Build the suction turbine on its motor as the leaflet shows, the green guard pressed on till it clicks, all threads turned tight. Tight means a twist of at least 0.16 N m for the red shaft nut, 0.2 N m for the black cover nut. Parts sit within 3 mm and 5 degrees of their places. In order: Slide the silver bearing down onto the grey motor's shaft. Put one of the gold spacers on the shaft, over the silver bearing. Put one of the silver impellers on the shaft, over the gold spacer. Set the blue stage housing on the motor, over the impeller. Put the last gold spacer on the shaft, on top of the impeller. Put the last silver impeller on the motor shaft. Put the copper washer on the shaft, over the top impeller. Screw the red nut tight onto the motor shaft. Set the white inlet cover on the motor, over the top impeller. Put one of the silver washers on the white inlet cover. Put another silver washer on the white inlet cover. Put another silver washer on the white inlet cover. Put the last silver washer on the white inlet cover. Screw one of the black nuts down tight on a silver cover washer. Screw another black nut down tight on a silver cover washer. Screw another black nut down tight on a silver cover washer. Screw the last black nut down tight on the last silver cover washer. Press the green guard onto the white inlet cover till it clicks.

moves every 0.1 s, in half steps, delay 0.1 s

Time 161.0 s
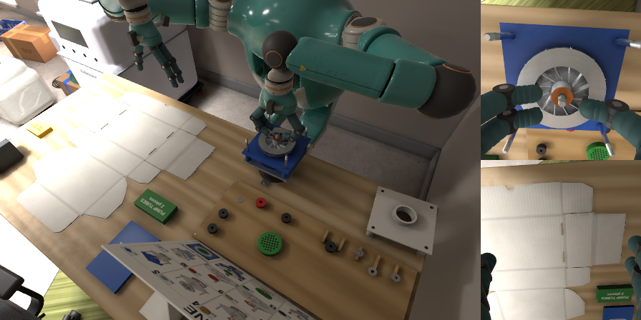C550 R438615421500600499583499444126t500425646i512574647m488574647e403591478 L517636375501600502583500445032t500525629i512476631m488476630e586587349

L500446500
L500464500500500500500
L500482500
L500494500
hold
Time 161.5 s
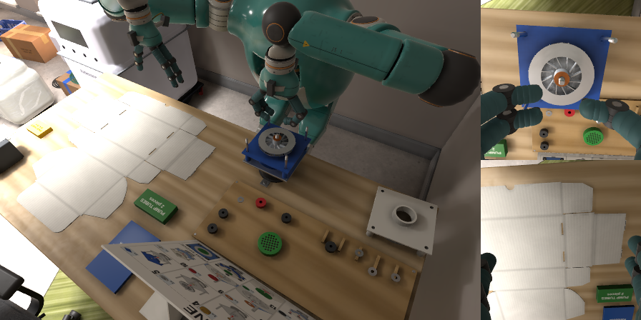C550 R438615421500600499583499444126t500425646i512574647m488574647e403591479 L517625375501600502583500445032t500525629i512476631m488476630e586582350

hold
Lt500502503i500499502m500498503
Lt500512511i500488510m500488511
Lt500530517i500470516m500470517
Lt500542513i500462513m500462513
Lt500532505i500468505m500468505
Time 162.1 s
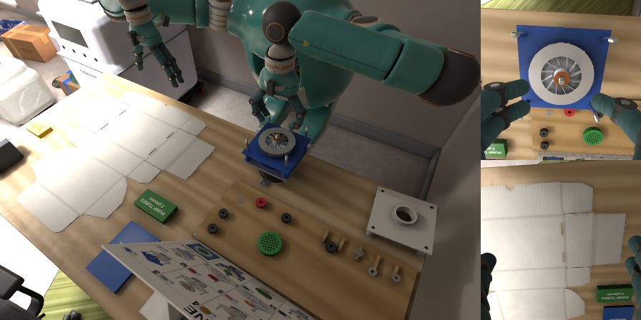C550 R438615421500600499583499444126t500425646i512574647m488574647e403591479 L517625375501600501583500445074t500546645i512455645m488455646e586582350

Lt500521499i500482501m500481500
Li500489499m500489499
Li500494499
hold
L498500498500494500500t500492500i500508500m500509500
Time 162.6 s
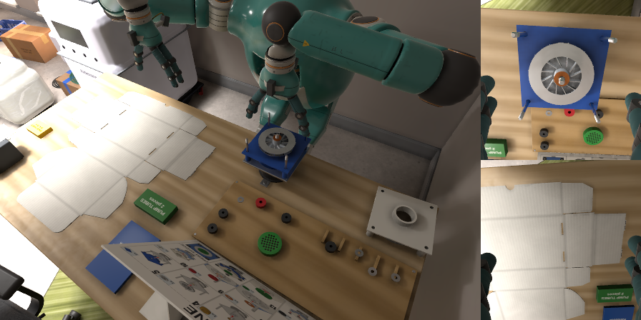C550 R438615421500600499583499444126t500425646i512574647m488574647e403591479 L517625375501600502583500445126t500575646i512427647m488426647e586582350

L497500492500482500500t500488500i500511500m500512500
L494500487500472500500t500490499i500511499m500510499
L493500479500466500500t500492499i500510499m500509499
L490502471500462500500t500493499i500511499m500510499
L487504463500458500500t500494500i500512500m500511500
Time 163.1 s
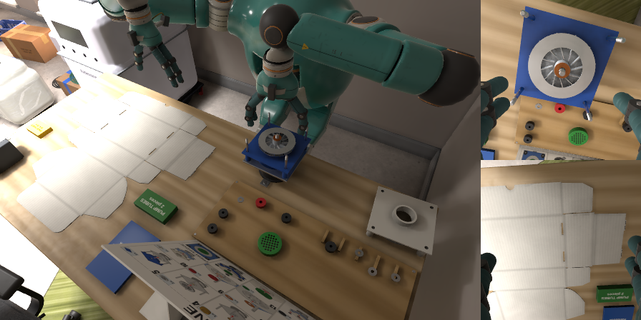C550 R438615421500600499583499444126t500425646i512574647m488574647e403591479 L516625371501600502594500465102t500561646i512442647m488442647e585582350

L484504460500454500500t500494500i500513500m500512500e498498500
L482504456500450500500t500493500i500513500m500512500e496496501
L481504454500448500500t500492500i500512500m500512500e492500499
L481504452498448500500t500492500i500512500m500512500e488498500
L481506452498446500500t500491500i500512500m500512500
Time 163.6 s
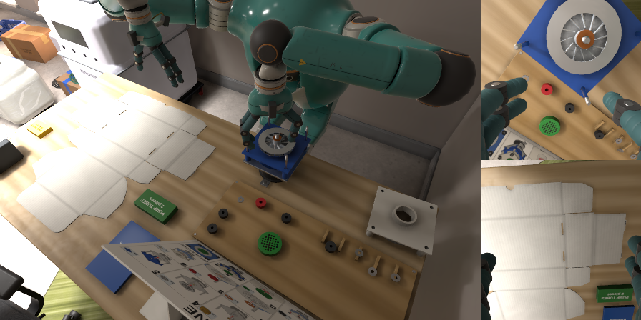C550 R438615421500600499583499444126t500425646i512574647m488574647e403591478 L511626360501600502599499511073t500550646i512461646m488459647e584582350

L481508454500444500500t500491500i500510500m500512500
L484518456500444500500t500491500i500505500m500505500
L486528460498444500500t500489500i500504500m500505500
L487534467498446500500t500488500i500502500
L491542477500446500500t500499500i500502500
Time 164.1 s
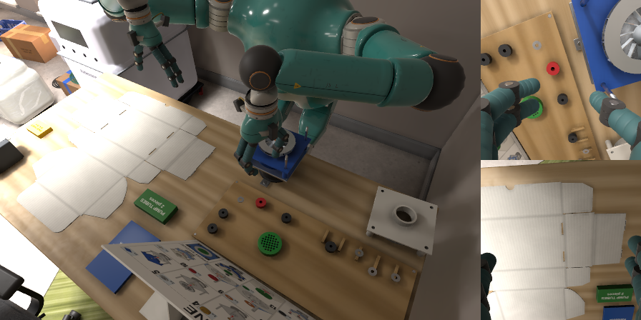C550 R438615421500600499583499444126t500425646i512574647m488574647e403591478 L507631347501600502579498561047t500536646i512472646m488471647e580583350

L494548485500446500500t500497499i500505499m500505499e500508498
L497550490498448502500t500498500i500501500m500501500e504510497
L499550496498452502500t500494499i500502499m500502499e503518495
L500552498500454500500t500498500i500498500m500498500e501518496
L498550500500456500500t500498500
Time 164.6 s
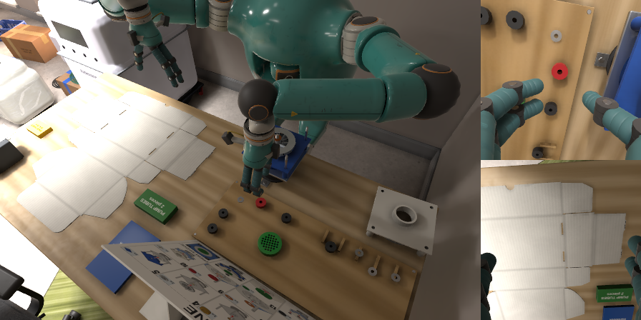C550 R438615421500600499583499444126t500425646i512574647m488574647e403591478 L505645344501600501541498591037t500529645i512475646m488475646e579587348

L500546500500460500500i500498501
L500538500500464500500
L500532500500470500500
L500526500500480500500
L500518500500490500500
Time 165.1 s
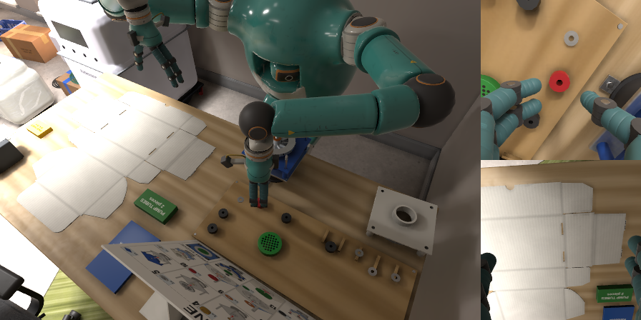C550 R438615421500600499583499444126t500425646i512574647m488574647e403591479 L505656344501600502508498600038t500528645i512473647m488473646e579592348

L500510500
hold
hold
hold
L500512500
L500526500
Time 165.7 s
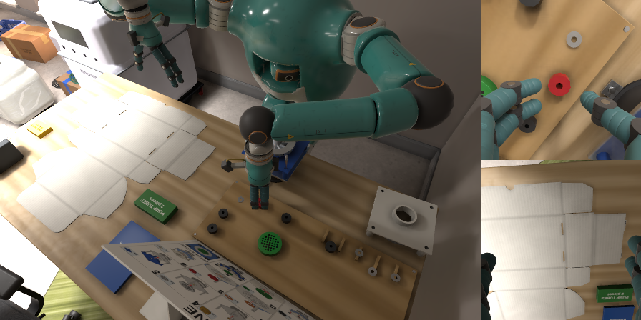C550 R438615421500600499583499444126t500425646i512574647m488574647e403591479 L505658344501600502506498600038t500528645i512473647m488473646e579593347

L500530500
L500528500
L500520502
L500514500t500496500i500504500m500503500
L500510500i500505500m500504500
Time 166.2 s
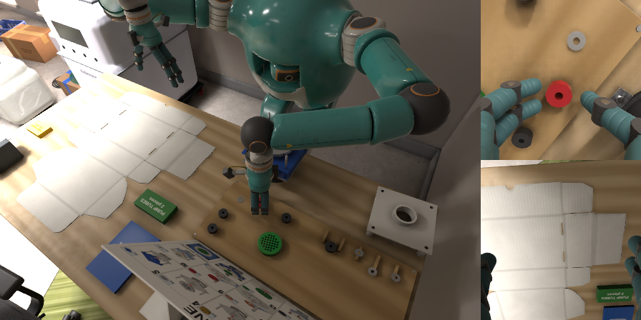C550 R438615421500600499583499444126t500425646i512574647m488574647e403591479 L505664345501600502506498600038t500528645i512473647m488473646e579596347

L500506500t500496500i500505500m500504500
Lt500496500i500505500m500504500
Lt500496500i500505500m500504500
Lt500496500i500505500m500504500
Lt500496500i500505500m500504500
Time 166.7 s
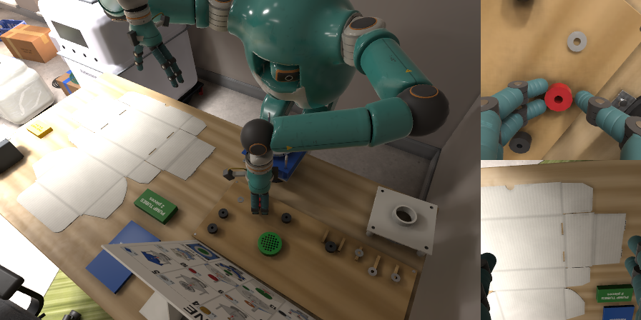C550 R438615421500600499583499444126t500425646i512574647m488574647e403591479 L505666345501600502506498600025t500522645i512480647m488479646e579597347

Lt500496500i500505500m500504500
Lt500501500i500500499m500504500
Lt500497499i500503499m500502500
Lt500490496i500508497m500506498
Lt500487495i500509497m500506497
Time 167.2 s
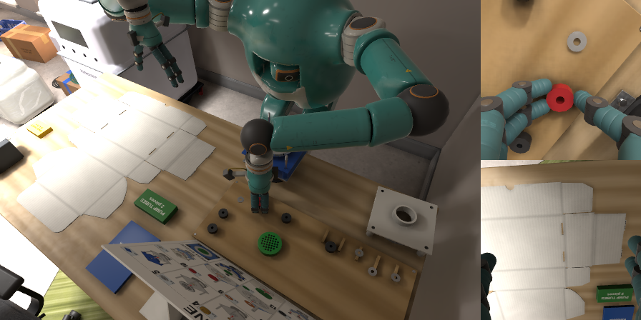C550 R438615421500600499583499444126t500425646i512574647m488574647e403591479 L505666345501600502506498600021t500521646i512483647m488482647e579597347

L500488500t500489496m500507497
L500470500i500509497m500508497e504480501
L500444500e507468505
L500420500t500489496m500509497e503466506
L500404500500496500500e501460508
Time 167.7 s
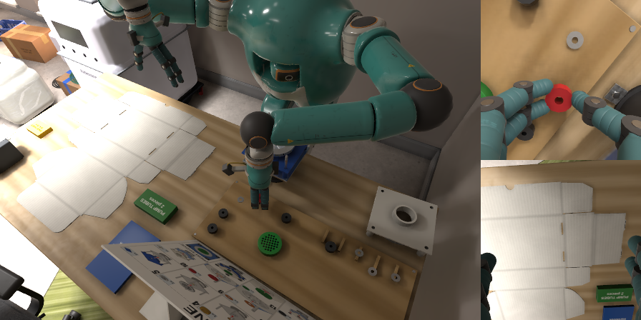C550 R438615421500600499583499444126t500425646i512574647m488574647e403591479 L505659345501600501506498600018t500518645i512484646m488482646e579593347

L503396504500490500500e503456510
L509398523500474500500t500488496i500510497e508456511
L516410544500454500500m500510497e514452514
L526434567500442500500
L532456584500436500500t500487495i500511496m500511496
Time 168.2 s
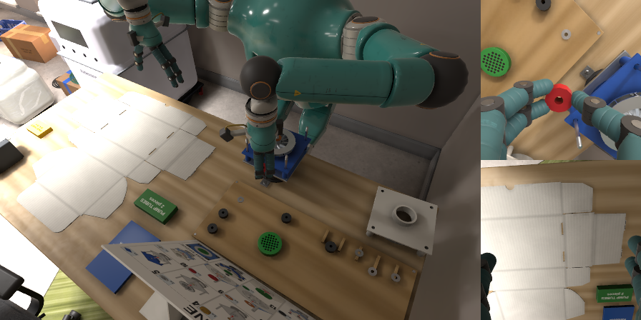C550 R438615421500600499583499444126t500425646i512574647m488574647e403591478 L507632349500600501485499599017t500518645i512484647m488482646e581581350

L535478592502436500500t500486495
L535494590502442500500t500485494i500512495m500512496
L528502569502458498500
L519504546502476498500
L507504523502488500500
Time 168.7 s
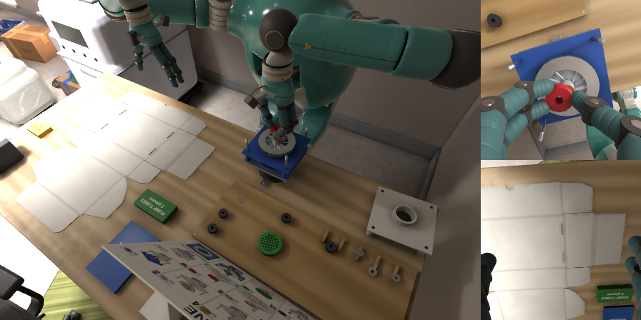C550 R438615421500600499583499444126t500425646i512574647m488574647e403591478 L516626372501600501438500578017t500518645i512485646m488483646e588575353

hold
L500500500
hold
L500502500
L498510500
L498520500
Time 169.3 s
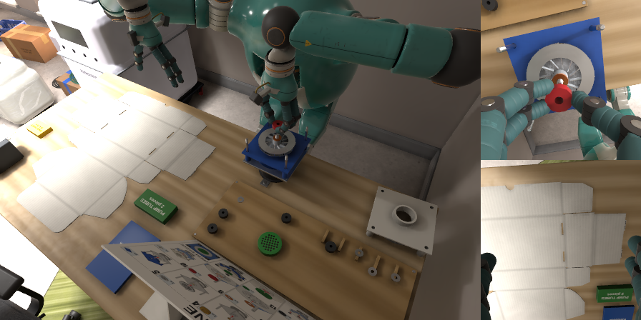C550 R438615421500600499583499444126t500425646i512574647m488574647e403591478 L517627375501600502433499575017t500518645i512485646m488483646e588574353

L500524500
L500522500
L500514498
L500510500
L500508500e502496502
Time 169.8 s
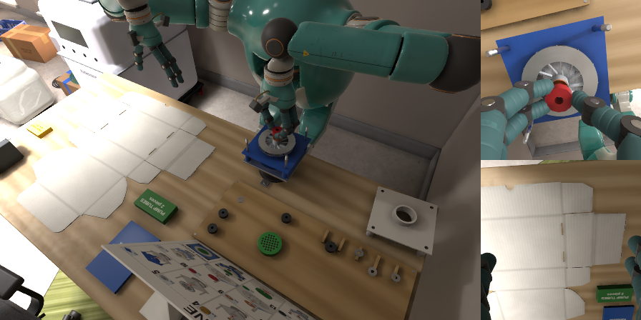C550 R438615421500600499583499444126t500425646i512574647m488574647e403591478 L517632375501600502434499575017t500518645i512485646m488483646e588577352

L500508500
hold
hold
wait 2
L500502500
hold
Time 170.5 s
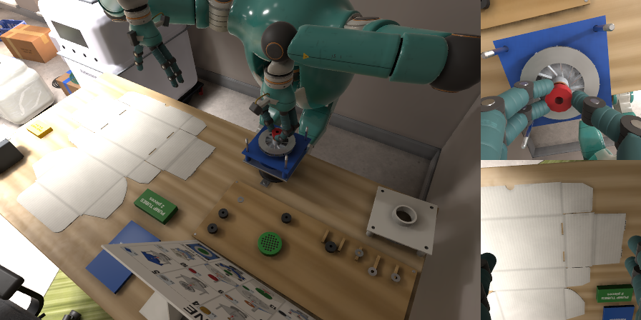C550 R438615421500600499583499444126t500425646i512574647m488574647e403591478 L517633375501600502434499575017t500518645i512485646m488483646e588576353

L500502500
hold
hold
L500502500500546500500t500482492i500514495m500515494
L500502502500590500500t500481492m500516494
L500500502500604500500t500481491i500515494
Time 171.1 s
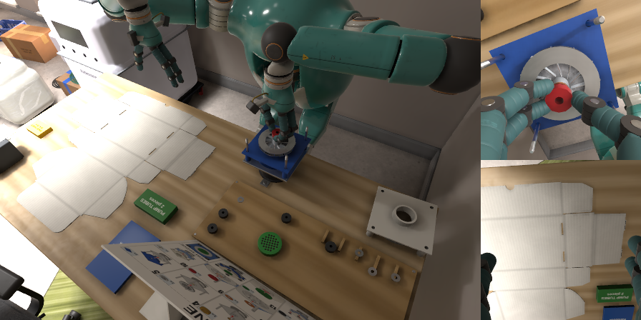C550 R438615421500600499583499444126t500425646i512574647m488574647e403591478 L517634375501600502453499588016t500518645i512485646m488483646e588577352

L500500502500604500500e499510496
L502502500500604500500
L502500500500606500500
L502500500500606500500e499512496
L502502500500606500500
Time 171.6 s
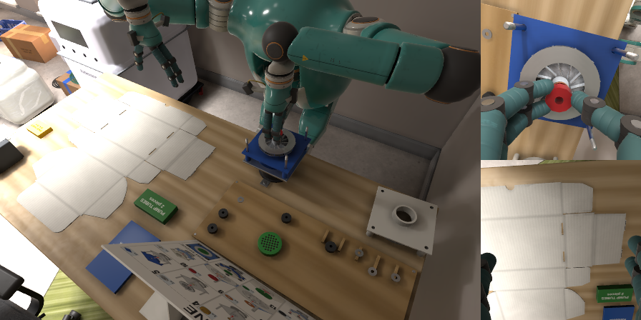C550 R438615421500600499583499444126t500425646i512574647m488574647e403591478 L518634375501600501549498587016t500517645i512485646m488483646e587581351

L500502500500606500500
L500500498500606500500e500508498
L500500498500606500500
L500500498500606500500
L500502498500606500500
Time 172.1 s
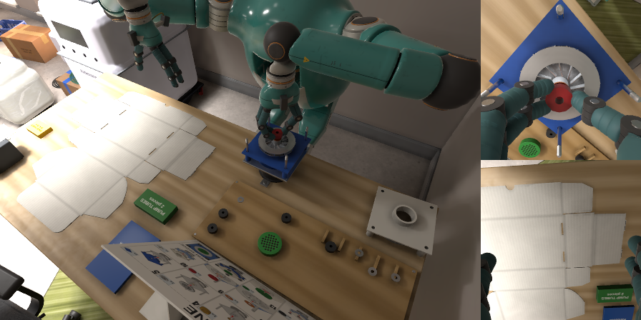C550 R438615421500600499583499444126t500425646i512574647m488574647e403591478 L518634375501600501600499506016t500518645i512485646m488483646e587584350

L500500498500606500500
L500500498500604498500e495510497
L498500498500604498500
L498500498500606500500
L498500498500606500500e497512496
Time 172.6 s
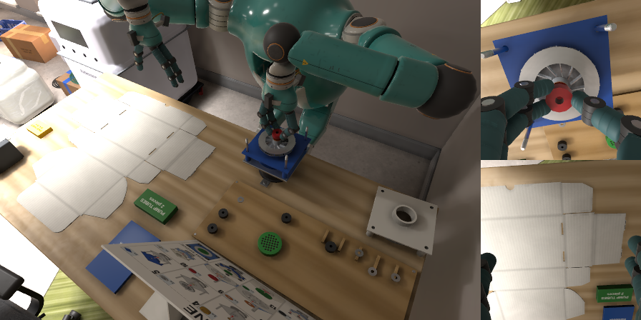C550 R438615421500600499583499444126t500425646i512574647m488574647e403591478 L518634375501600502559501419016t500518645i512485646m488483646e586588349

L498500498500606500500
L498500498498606500500
L498500498498606500500
L498500500500606500500e494514497
L496500501500604500500
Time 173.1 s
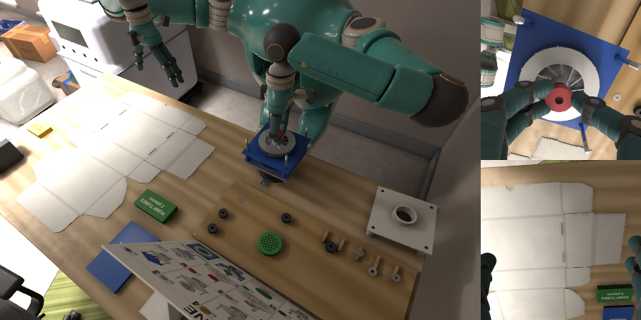C550 R438615421500600499583499444126t500425646i512574647m488574647e403591478 L518634374501600501463502407016t500518645i512485646m488483646e585592348

L496500501500606500500e494506499
L498500500500606500500e502490502
L498500500500604500500t500485494i500511496m500512495
L498500502498606500500t500495499i500504499m500504499e496506499
L498500502500598500500t500501500i500499500m500499500
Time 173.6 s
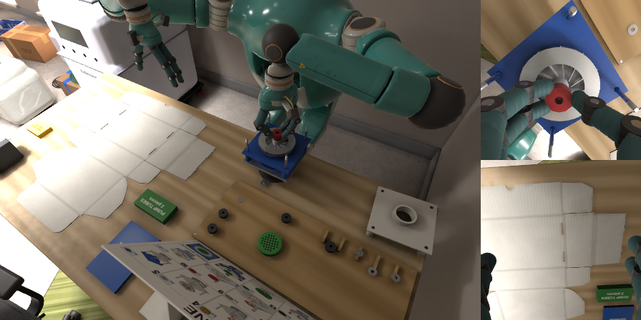C550 R438615421500600499583499444126t500425646i512574647m488574647e403591479 L517634375501600502402501481016t500518645i512485646m488483646e584593348

L498500500500558500500t500502500i500498500m500498500
L500502500500510500500t500503500i500497500m500497500
L500502500500456500500t500504500i500497500m500496500
L500500500500412500500t500505500i500493500m500495500
L502500500500394500500i500492500e509478505
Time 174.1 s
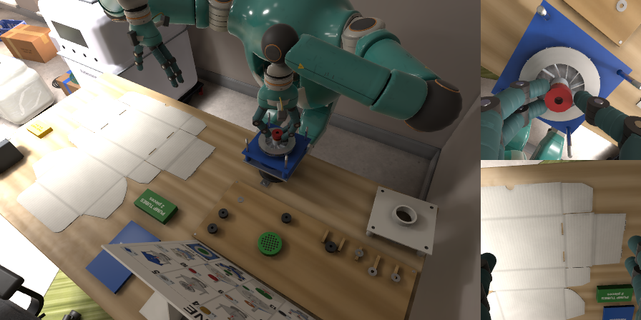C550 R438615421500600499583499444126t500425646i512574647m488574647e403591478 L517634375501600502400501493026t500522645i512480647m488479646e583595347

L502500500500390500500i500495500
L502500500500390500500i500499500
L502500500500390500500
L502500500500392500500e511480505
L502500500500392500500
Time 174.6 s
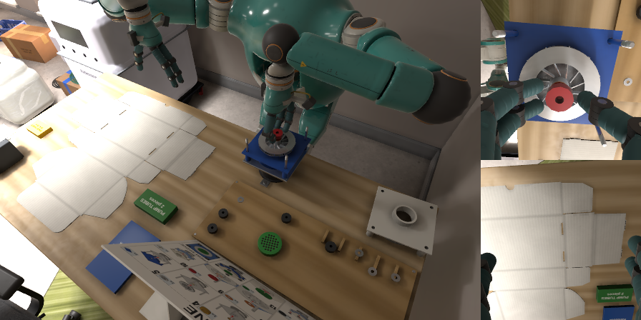C550 R438615421500600499583499444126t500425646i512574647m488574647e403591478 L518634375501600502456502410033t500525645i512475647m488475646e585591348

L500500502500390500500
L500500502500390500500
L500500500500390500500
L500500502500390500500e505480505
L500500502500390500500
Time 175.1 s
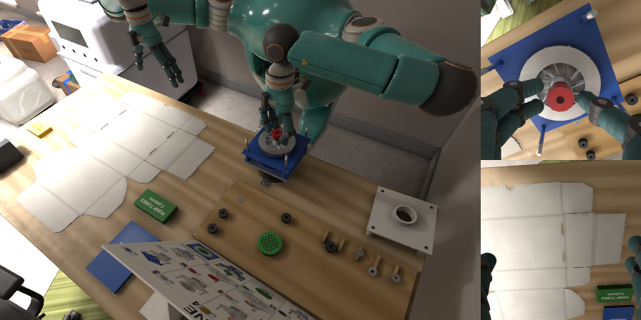C550 R438615421500600499583499444126t500425646i512574647m488574647e403591478 L518634375501600501555501417032t500525645i512475647m488475646e586587349

L500498502500392500500
L500500502500392502500
L500500502500390500500e507482505
L500500500500390500500
L498500500500392500500
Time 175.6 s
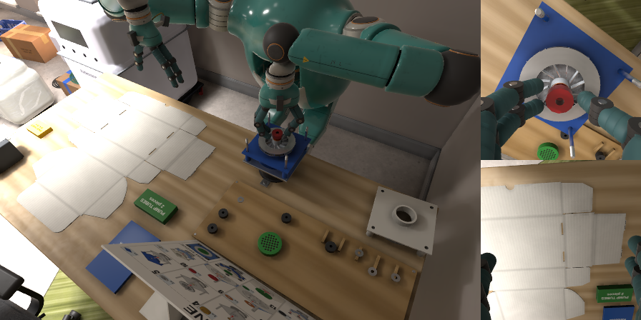C550 R438615421500600499583499444126t500425646i512574647m488574647e403591478 L518634375501600501600499505032t500525645i512475647m488475646e588582350

L498500500500392500500
L498500500500390500500
L498500502500390500500e503482506
L498500500500390500500
L498500500500390500500
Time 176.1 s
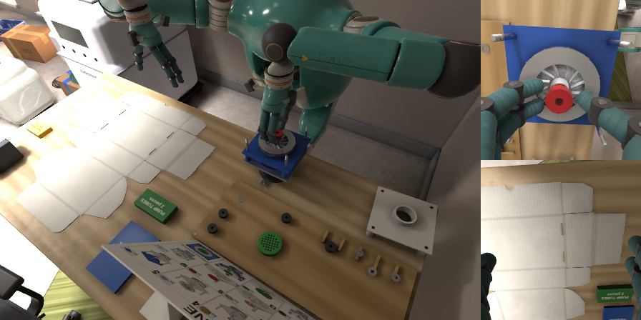C550 R438615421500600499583499444126t500425646i512574647m488574647e403591478 L517634376501600501546498589032t500525645i512475647m488475646e587579352

L498500498500390502500
L500500498500392502500e503484508
L500500498500392500500t500497500i500504500m500503500
L500498498500392500500t500496500i500505500m500504500
L500500498500398500500i500505500m500504500
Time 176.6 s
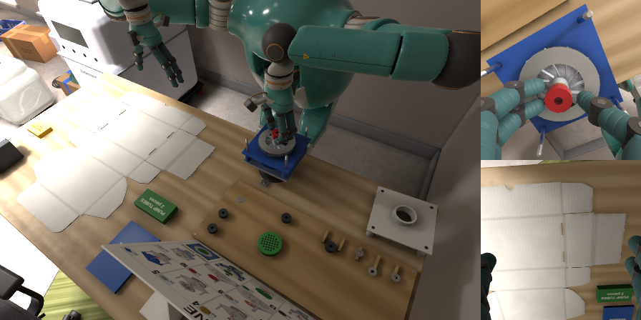C550 R438615421500600499583499444126t500425646i512574647m488574647e403591478 L517634375501600502447499585029t500524645i512477647m488477646e588575353

L500500500500436500500t500496500i500505500m500504500
L500500500500478500500t500496500i500505500m500504500
Lt500496501i500505500m500504501
Lt500501500i500501499m500501500
L500500502500508500500t500493497i500507497m500506498
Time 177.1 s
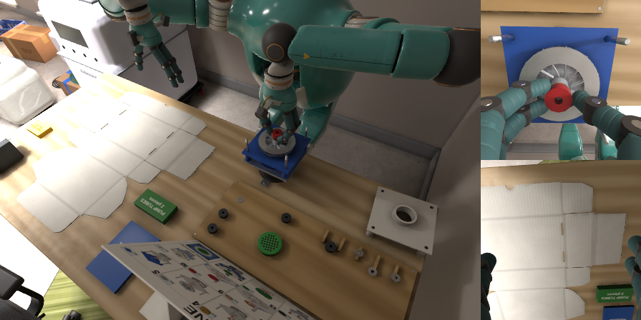C550 R438615421500600499583499444126t500425646i512574647m488574647e403591478 L517634375501600501419500558021t500519646i512482647m488481647e588574353

L500502502500546500500t500484493i500513495m500512495e498496502
L500500502500588500500t500480491i500517494m500515494
L500500502500606500500i500516494
L502500502500608500500t500481492i500517494m500515495
L502500502500610500500
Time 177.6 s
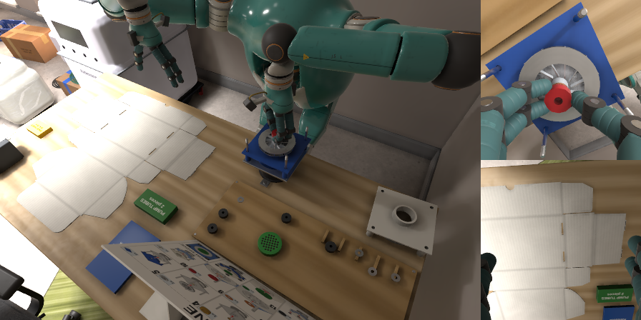C550 R438615421500600499583499444126t500425646i512574647m488574647e403591479 L517634375501600502471499596018t500518645i512483646m488482646e588575353

L502500500500610500500e499512496
L502500500500610500500
L502500500500610500500
L502500500500610500500e499512496
L502500498500610500500
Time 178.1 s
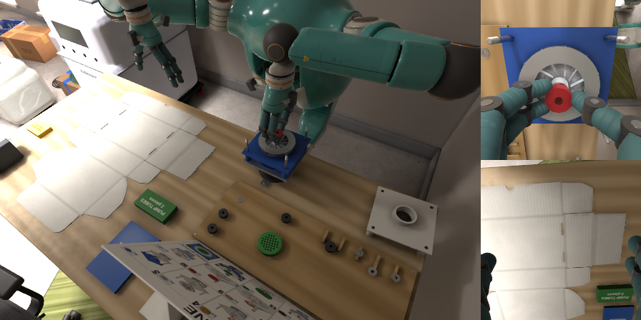C550 R438615421500600499583499444126t500425646i512574647m488574647e403591478 L518634376501600502568498573018t500518645i512484646m488483646e588580351

L502500498500610500500
L502500498500610500500e501512496
L500500498500608500500
L500500498498610500500
L499500496498610500500e499512496
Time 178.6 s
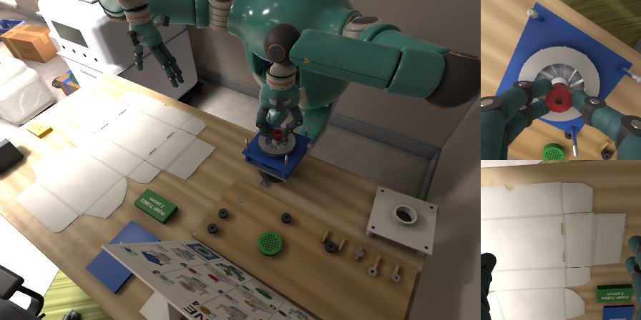C550 R438615421500600499583499444126t500425646i512574647m488574647e403591478 L518634375501600502598500479018t500518645i512484646m488483646e588583350

L499500496500610500500
L498500498500610498500
L498500498500610498500e492508497
L498500498500608500500
L498500498500608500500
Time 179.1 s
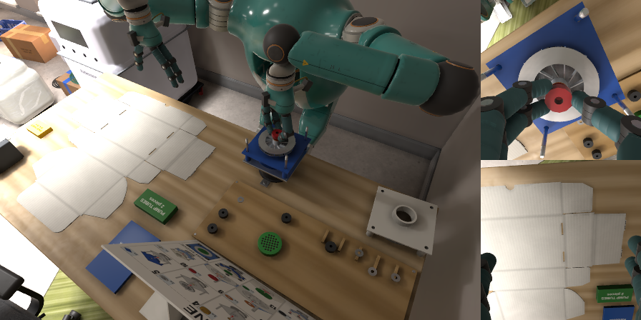C550 R438615421500600499583499444126t500425646i512574647m488574647e403591478 L518634375501600502530501405018t500518645i512483647m488483646e587587349

L496500499500610500500
L496500499500610500500e495510497
L496500501500610500500
L496500501498610500500
L496500501500610500500
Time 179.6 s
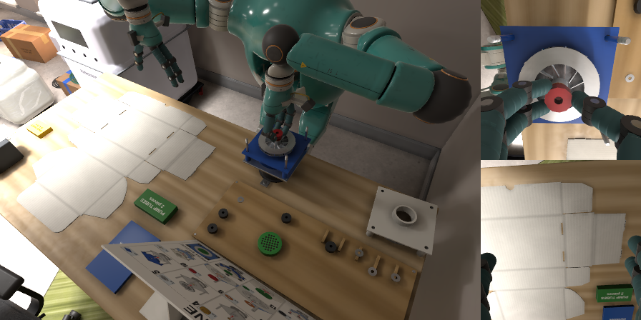C550 R438615421500600499583499444126t500425646i512574647m488574647e403591479 L518634374501600502433502426017t500518645i512483647m488483646e585590348

L496500503500610500500t500485494i500512496m500511496e492514497
L498500502500610502500t500495499i500504499m500504499
L498500502500602502500t500501500i500499500m500499500
L498500502500562500500t500502500i500498500m500498500
L498500500500510500500t500503500i500497500m500497500
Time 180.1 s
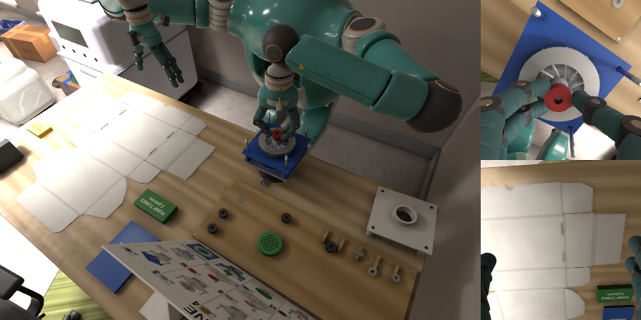C550 R438615421500600499583499444126t500425646i512574647m488574647e403591478 L517634375501600502401500513021t500519645i512481647m488481647e583595347

L500500500500454500500t500504500i500497500m500496500e505486503
L502500498500412500500t500504500i500495499m500495500
L502500498500394500500t500504500m500497500
L502500500500390500500e508484503
L502500500500390500500i500499500
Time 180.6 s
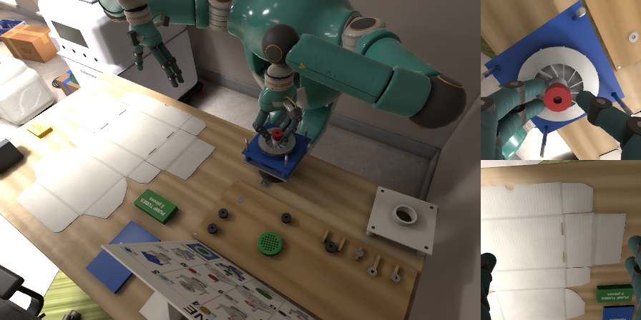C550 R438615421500600499583499444126t500425646i512574647m488574647e403591478 L517634374501600502412501452032t500525645i512476646m488476647e584593348

L502500500500392500500
L502502500500392500500e506486503
L502500500500390500500
L502500502502390500500
L502500502502392500500e509482505
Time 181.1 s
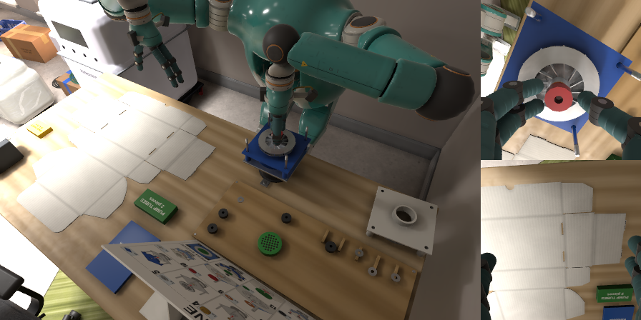C550 R438615421500600499583499444126t500425646i512574647m488574647e403591479 L518634375501600501497501400033t500525645i512475646m488476647e586589349

L502498500500390500500
L502498502500390500500
L502500502500390500500
L500500502500390500500e503482506
L500500502500390500500
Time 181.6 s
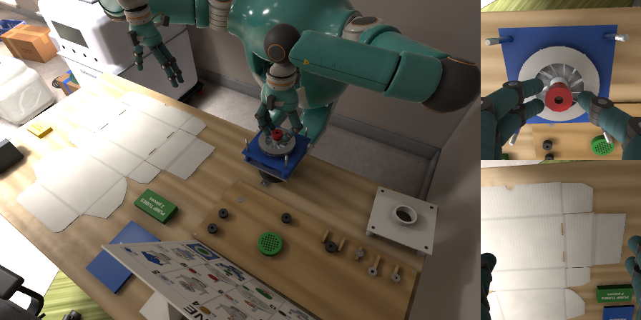C550 R438615421500600499583499444126t500425646i512574647m488574647e403591479 L518634375501600501585500447033t500525645i512475646m488476647e587585350

L500500502500392500500
L500500502500392500500
L498500502500390500500e503486504
L498500502500390500500
L498500502500392500500
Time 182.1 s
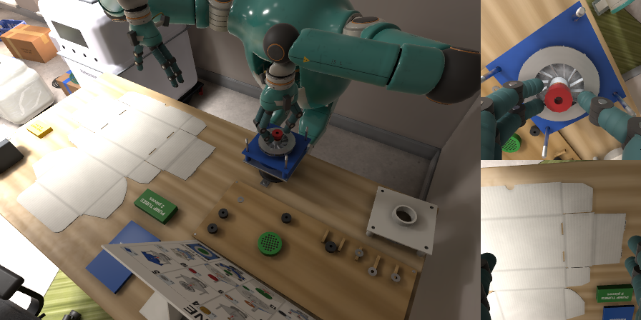C550 R438615421500600499583499444126t500425646i512574647m488574647e403591478 L518634375501600501589498546033t500525645i512475646m488476647e588581351

L498500500500392500500e503482506
L498500500500390502500
L498500500500390500500
L498500498500392500500
L498500498500390500500e501484506
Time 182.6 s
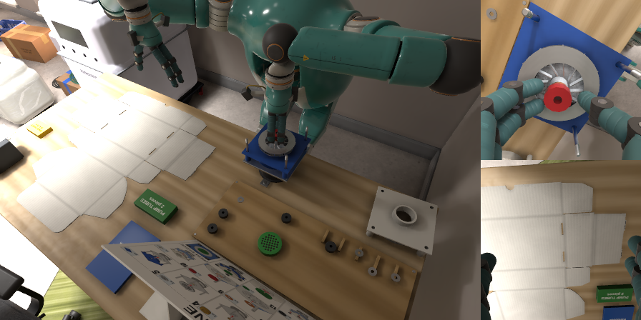C550 R438615421500600499583499444126t500425646i512574647m488574647e403591478 L518634376501600502505498600033t500525645i512475646m488476647e588578352

L498500498500390500500t500496500i500504500m500505500
L498500498500392500500
L500500498500398500500t500495500i500505500m500505500
L500500498500436500500t500496500i500504500m500505500
L500500500500478500500t500496500i500504500m500506500
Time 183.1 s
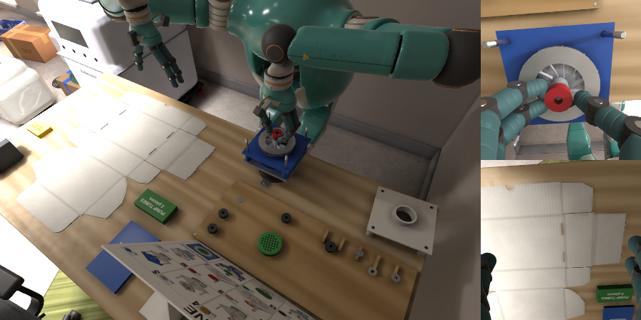C550 R438615421500600499583499444126t500425646i512574647m488574647e403591479 L517634375501600502420500560024t500521645i512479646m488480647e588574353

Lt500496500i500504500m500501499
Lt500501500i500504500m500500499
L500500502500508500500t500499500i500501500m500503499
L500500502500546500500t500491497i500505498m500510497e500496502
L500500502500588500500t500485494i500510496m500515496
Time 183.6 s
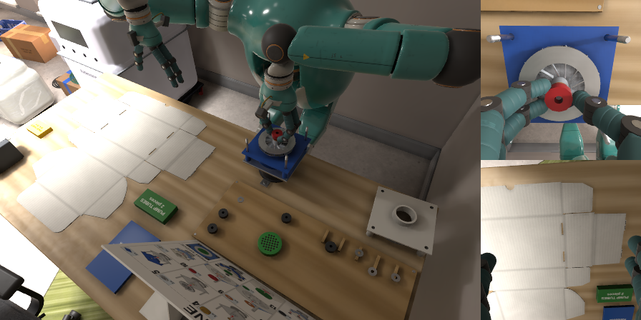C550 R438615421500600499583499444126t500425646i512574647m488574647e403591479 L517634375501600502422500563021t500519646i512482647m488481647e588574353

L500500502500608500500t500485494i500512496
L502500502500610500500
L502500502500610500500
L502500500500610500500e499512496
L502500500500610500500m500513495
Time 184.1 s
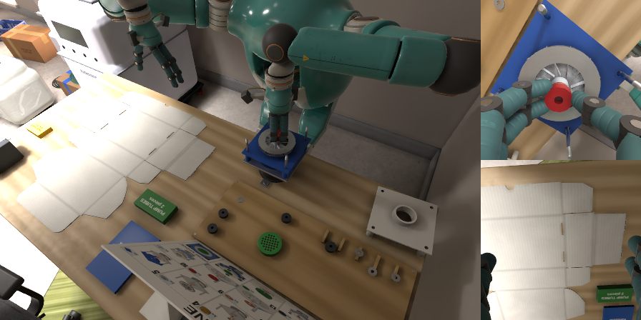C550 R438615421500600499583499444126t500425646i512574647m488574647e403591479 L518634375501600501511498599018t500518645i512483646m488482647e588577352

L502500500500610500500
L502500500500610500500e501512496
L502500500500610500500
L502500498500610500500e500508498
L500500498500610500500
